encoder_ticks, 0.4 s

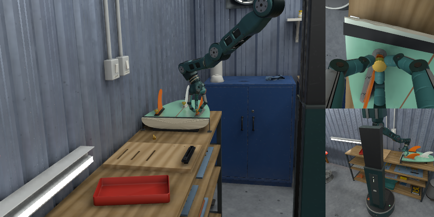R joints 38 47 30 -12 -113 -19, 435 -297 118, 3 -1 -100, 94 -34 3, 19, tips 0 -18 152, 15 9 151, -16 9 152. Torso joints 835. Base. Camera 202 1680 587, 21 -95 -22, -98 -20 -4
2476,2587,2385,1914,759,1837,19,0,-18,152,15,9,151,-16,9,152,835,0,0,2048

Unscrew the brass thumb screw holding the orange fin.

2416,2445,2662,1635,857,1280,5,0,-8,147,4,3,145,-3,1,145,835,0,0,2048
